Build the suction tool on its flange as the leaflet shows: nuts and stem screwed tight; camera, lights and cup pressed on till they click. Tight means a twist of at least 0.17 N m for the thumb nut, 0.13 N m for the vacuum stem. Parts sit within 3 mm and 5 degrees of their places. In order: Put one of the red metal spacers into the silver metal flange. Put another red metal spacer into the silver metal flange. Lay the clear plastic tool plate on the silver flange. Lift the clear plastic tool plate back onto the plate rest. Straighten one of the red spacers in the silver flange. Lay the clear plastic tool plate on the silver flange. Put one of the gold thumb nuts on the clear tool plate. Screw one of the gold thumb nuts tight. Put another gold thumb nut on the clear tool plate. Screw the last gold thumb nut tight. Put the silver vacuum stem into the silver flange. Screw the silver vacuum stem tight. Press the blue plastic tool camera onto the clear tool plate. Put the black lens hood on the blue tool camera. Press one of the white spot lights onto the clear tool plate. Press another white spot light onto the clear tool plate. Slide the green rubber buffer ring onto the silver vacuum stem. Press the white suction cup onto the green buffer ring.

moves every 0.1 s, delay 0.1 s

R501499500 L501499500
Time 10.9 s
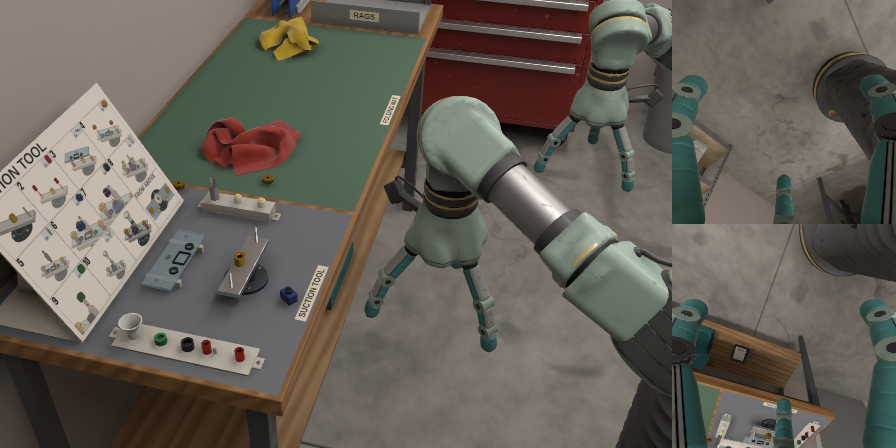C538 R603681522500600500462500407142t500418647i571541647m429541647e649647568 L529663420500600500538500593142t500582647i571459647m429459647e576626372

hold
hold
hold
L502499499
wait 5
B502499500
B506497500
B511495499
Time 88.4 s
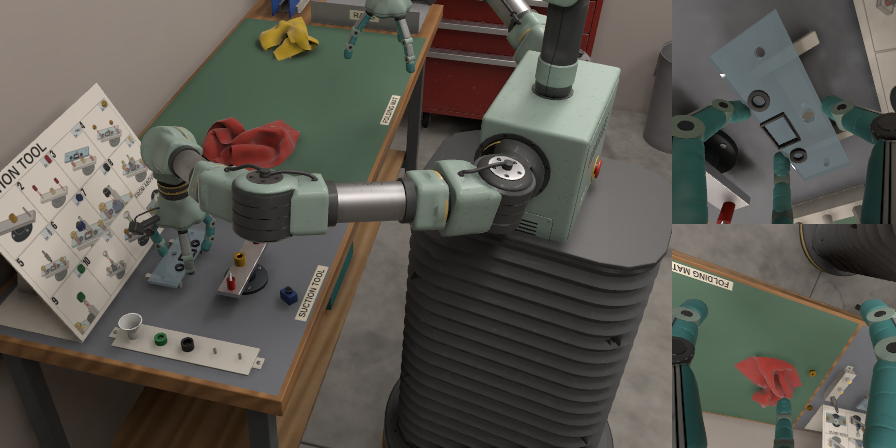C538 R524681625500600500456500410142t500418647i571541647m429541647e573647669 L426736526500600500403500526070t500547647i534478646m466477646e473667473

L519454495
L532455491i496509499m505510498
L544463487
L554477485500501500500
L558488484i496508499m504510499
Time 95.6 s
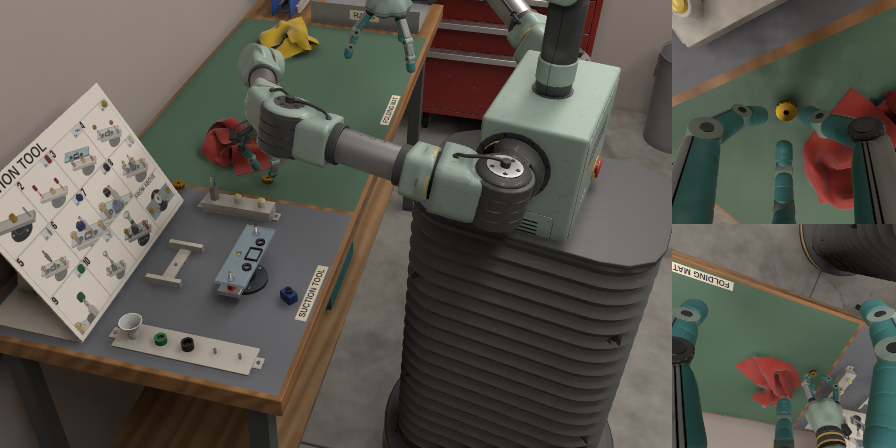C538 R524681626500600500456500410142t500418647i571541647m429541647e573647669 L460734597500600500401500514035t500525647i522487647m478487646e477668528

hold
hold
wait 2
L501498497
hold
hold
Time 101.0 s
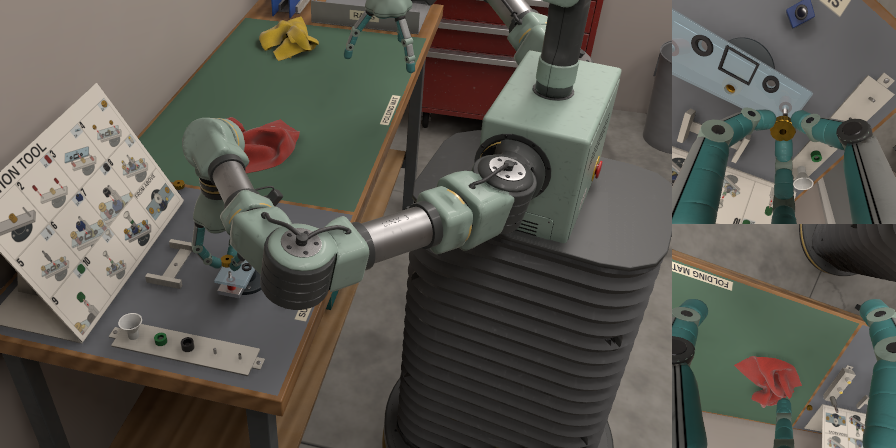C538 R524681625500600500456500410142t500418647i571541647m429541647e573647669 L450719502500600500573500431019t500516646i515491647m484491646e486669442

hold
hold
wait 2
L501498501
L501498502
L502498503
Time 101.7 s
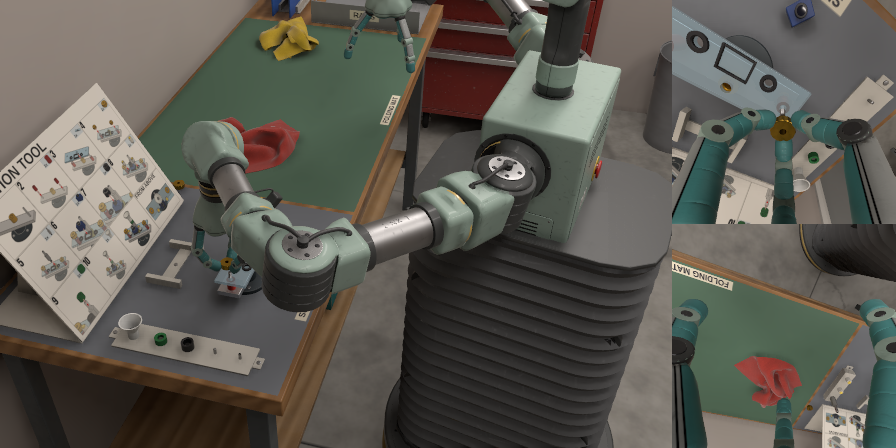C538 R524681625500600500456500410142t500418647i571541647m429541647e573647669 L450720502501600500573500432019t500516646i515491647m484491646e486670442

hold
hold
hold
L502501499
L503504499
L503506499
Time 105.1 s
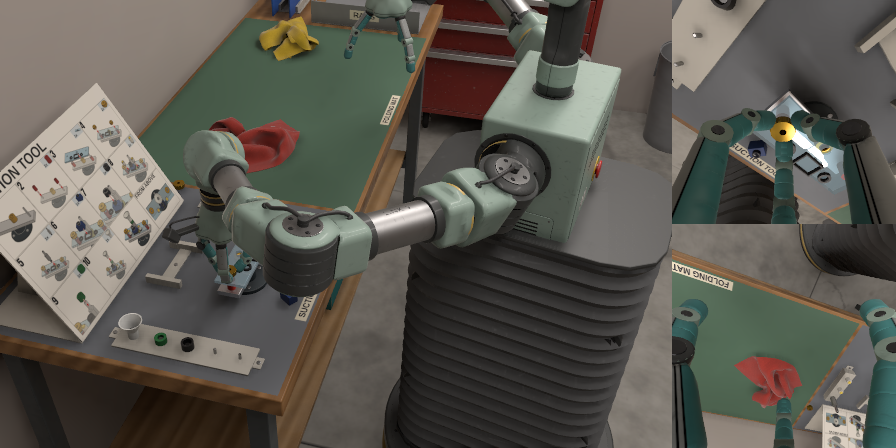C538 R524681625500600500456500410142t500418647i571541647m429541647e573647669 L450724502500600500418500557019t500516646i514491646m484491646e487663442

L501499501500577500500
L502499501500577500500
L502499501500577500500
L502499501500578500500
L502499500500578500500e500492503
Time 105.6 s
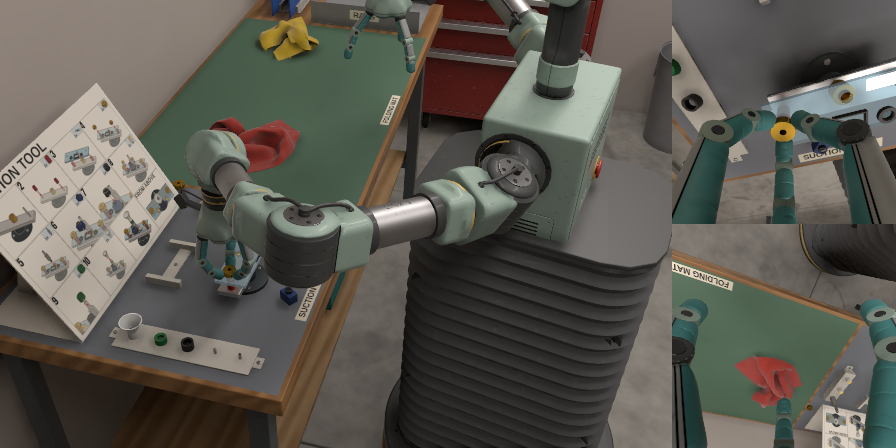C538 R524681625500600500456500410142t500418647i571541647m429541647e573647669 L450725502500600500515501599019t500516646i514491646m484491646e487660442

L503499500500578500500
L503499500500577500500t499492496i491508495m513504494
L502499499500577500500
L502499499500577500500
L502499499500564500500
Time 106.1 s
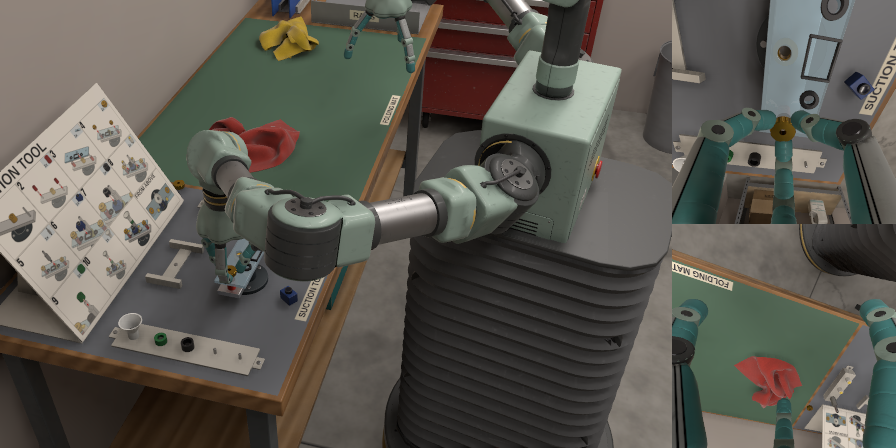C538 R524681625500600500456500410142t500418647i571541647m429541647e573647669 L451725502500600500596500530019t500516646i515492646m484490646e488657442

L502499500500540500500i489506495m511506495
hold
hold
L501499500500501500500
hold
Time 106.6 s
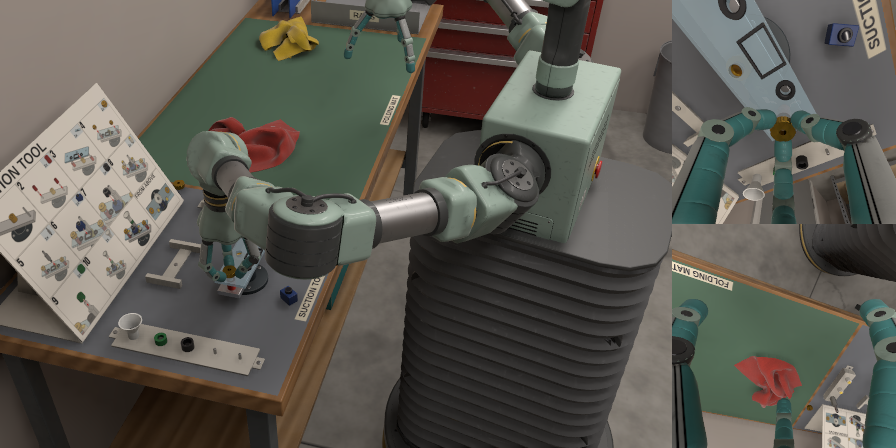C538 R524681625500600500456500410142t500418647i571541647m429541647e573647669 L451725502500600500596500473019t500516646i515492646m484490646e488656442

hold
L501499500500496500500t500495498i492504496m509505496
L501499500500490500500t500498499i497501499m503502499
L501499500500469500500t500501500i501500500m499500500
L500499500500448500500t500502500i502499500m498499500e498501503
L500499500500432500500t500503500i502498500m497499500
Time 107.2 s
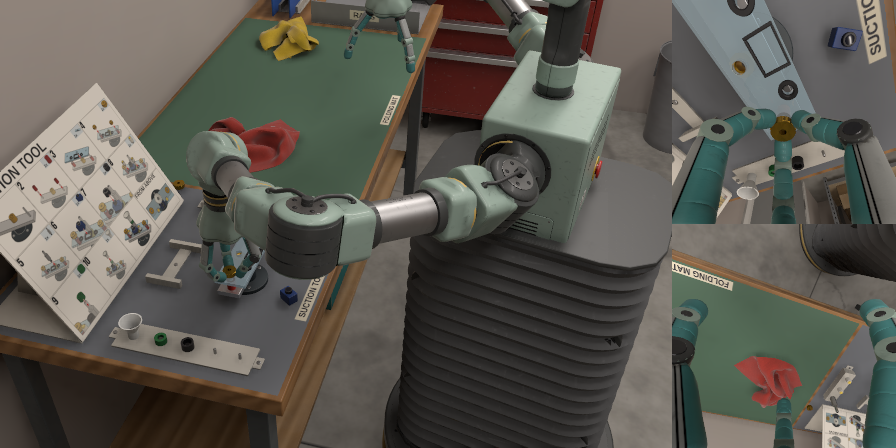C538 R524681625500600500456500410142t500418647i571541647m429541647e573647669 L451725502500600500599500484020t500517646i516492647m484489646e488657442

L499498500500426500500t500504500i502497500m497499500
L500497500500425500500
L501497499500424500500m500500499
L501498500500424500500t500501500i501499500m500501500
L501498500500424500500t500501500
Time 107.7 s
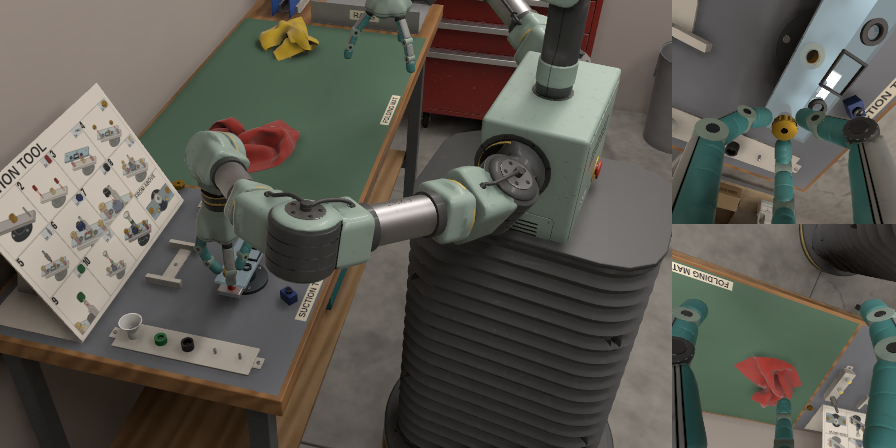C538 R524681625500600500456500410142t500418647i571541647m429541647e573647669 L450724502500600500556500583028t500521646i519489647m481488646e488659442

L501498500500424500500m499500501
L502498500500424500500t500501500e498504501
L502498500500424500500
L502499500500424500500
L501499500500424500500
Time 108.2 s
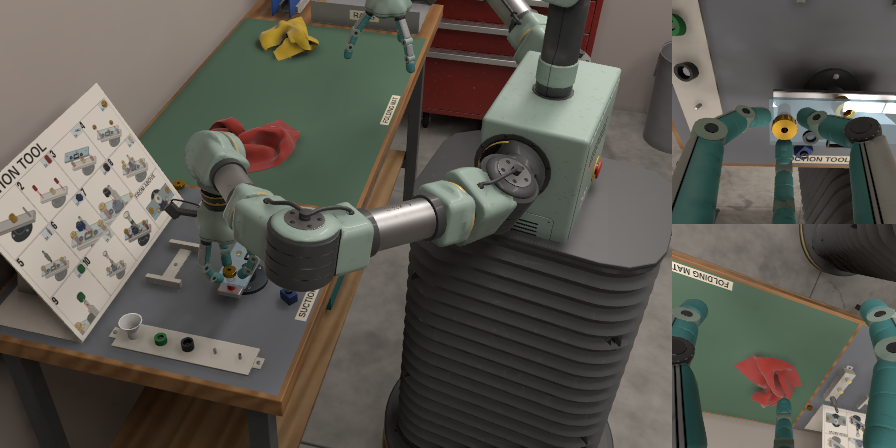C538 R524681625500600500456500410142t500418647i571541647m429541647e573647669 L450724502500600500451500587030t500523646i519489647m480488647e487661442

L501499500500424500500
L501498500500424500500
L501498501500424500500
L501498501499424500500
L502499501499424500500e498504502
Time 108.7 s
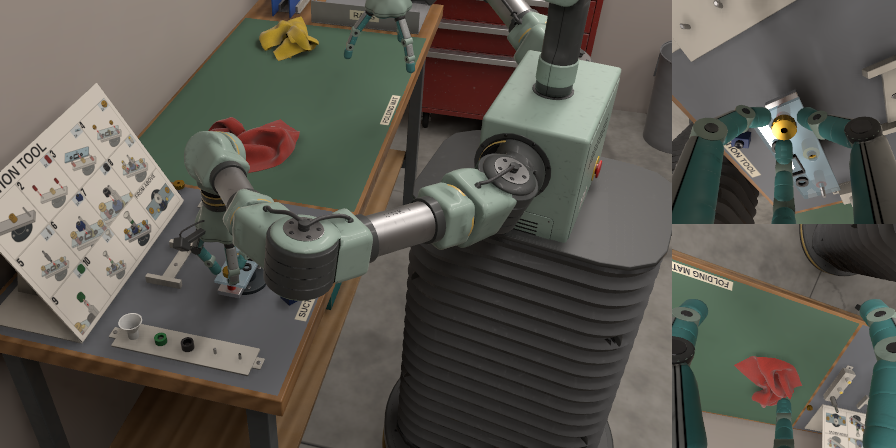C538 R524681625500600500456500410142t500418647i571541647m429541647e573647669 L450724502500600500400500507030t500523646i519489647m480488647e487664441

L501499500499424500500
L502499500500424500500
L501498500500424500500
L501498500500424500500
L501498500500424500500
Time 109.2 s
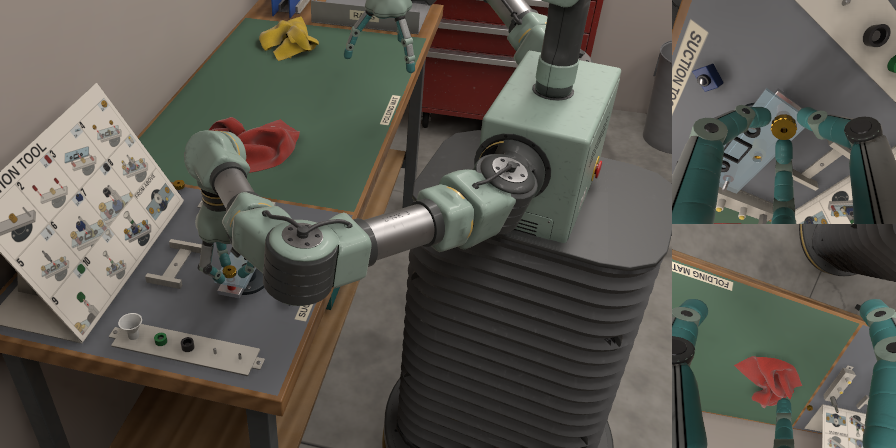C538 R524681625500600500456500410142t500418647i571541647m429541647e573647669 L450724502500600500458500409030t500523646i519489647m480488647e486668441

L501499500500424500500
L501499500500424500500
L501499500500428500500e498507502
L501498500500448500500
L501498500500472500500
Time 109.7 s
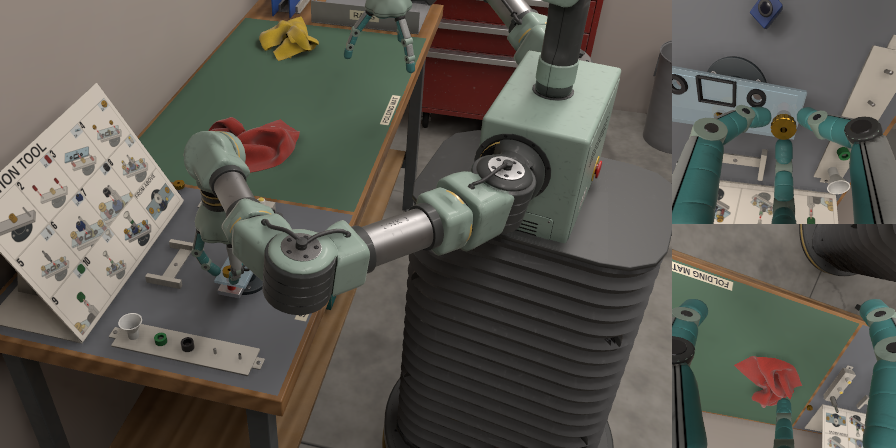C538 R524681625500600500456500410142t500418647i571541647m429541647e573647669 L450724502500600500560500420030t500523646i519489647m480488647e486671441

hold
hold
hold
L502499500500503500500t500496500i496502500m504502500
L502499500500509500500i495503500m505503500
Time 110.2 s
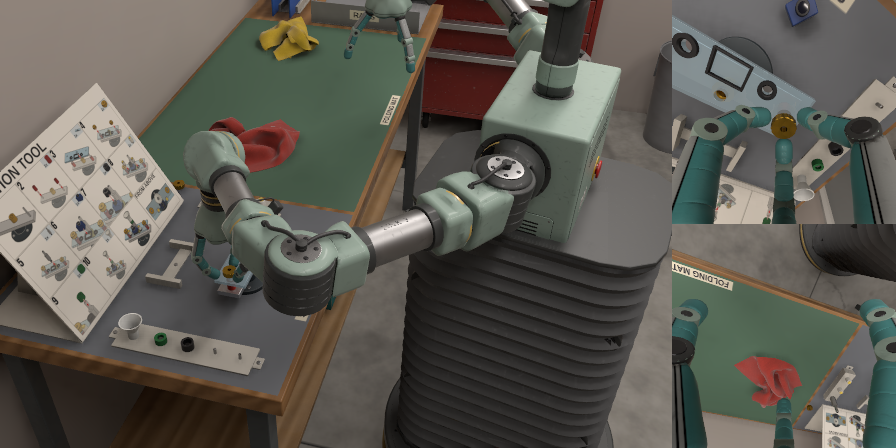C538 R524681625500600500456500410142t500418647i571541647m429541647e573647669 L450724502500600500572500430030t500523646i519489647m480488647e486671441

L502499501500530500500t500496500
L501498501500552501500t500496500i499501499m505503499
L501498500500568501500t500499499i497502498m503502498
L501498500500574501500t500495498i493505496m508504496
L501498500500576500500t500491496i488508494m513505494
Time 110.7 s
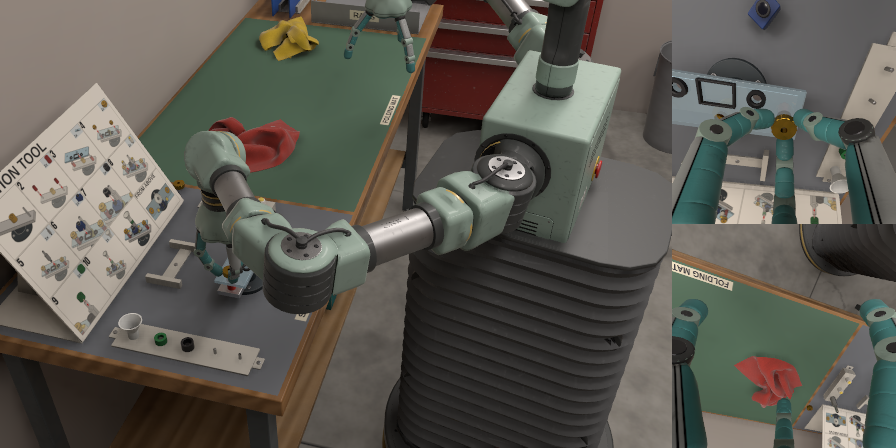C538 R524681625500600500456500410142t500418647i571541647m429541647e573647669 L450724502500600500521500402021t500519646i516490647m484492647e486669441

L502498501500577500500t500490496i486510493m515506493e500489502
L502498500500577500500t500491496
L502498500500577500500m514505493
L502498500500577500500m514504493
L502498500500576500500m515504493
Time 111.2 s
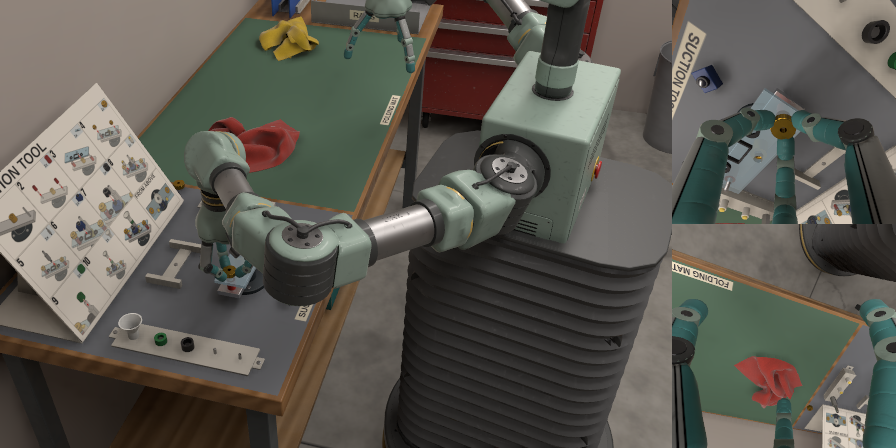C538 R524681625500600500456500410142t500418647i571541647m429541647e573647669 L450724502500600500422500438018t500517646i515491646m484493646e487666441

L501498500500576501500
L501498500500576501500
L501498500500577501500
L501498499500577500500e499490504
L501498499500577500500
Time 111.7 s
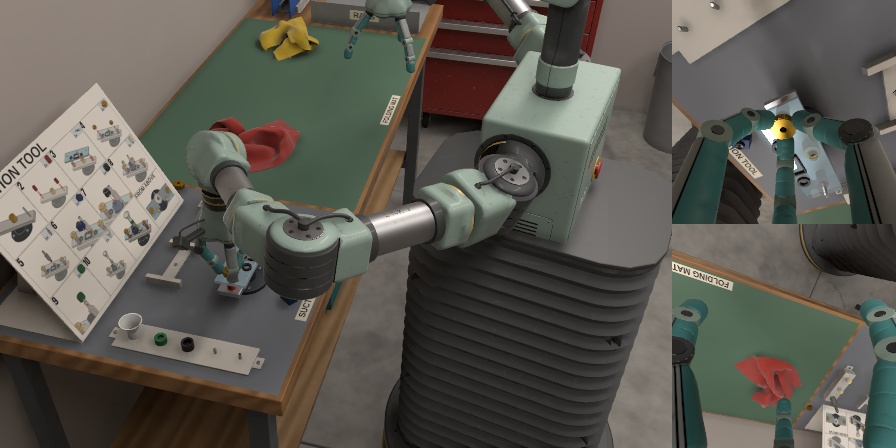C538 R524681625500600500456500410142t500418647i571541647m429541647e573647669 L450724502500600500409500542018t500517646i515491647m485493646e487663442

L501498499500577500500m515503493
L501498499500577500500
L501498499500577500500
L500498500500576500500
L500498500501576500500
